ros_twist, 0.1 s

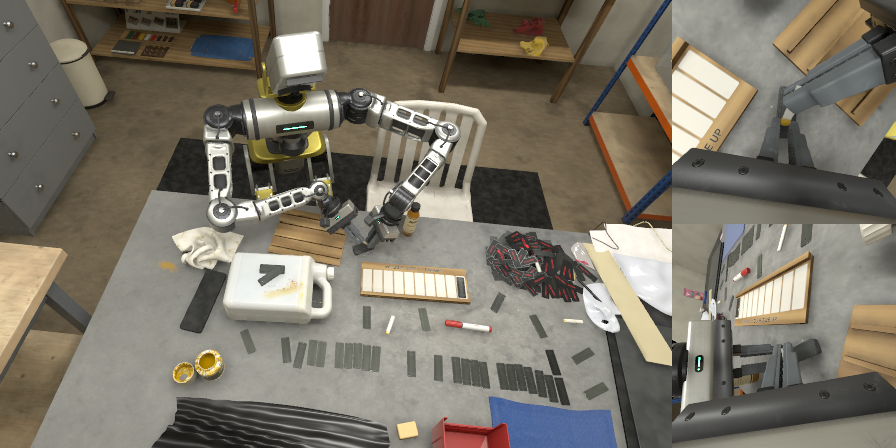R 412 142 765, 59 54 -60, 6 -77 -63, 1. L 413 182 735, 2 -36 -93, -100 -6 0, 12. Base. Camera 1090 -158 1848, -56 18 -81, 25 97 4

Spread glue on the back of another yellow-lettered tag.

right_twist: {linear: {x: 0.003, y: -0.073, z: 0.001}, angular: {x: 0.00, y: 0.00, z: 0.00}}
right_gripper: {position: 0.000}
left_twist: {linear: {x: 0.000, y: 0.000, z: 0.000}, angular: {x: 0.00, y: 0.00, z: 0.00}}
left_gripper: {position: 0.000}
cmd_vel: {linear: {x: 0.000, y: 0.000}, angular: {z: 0.00}}
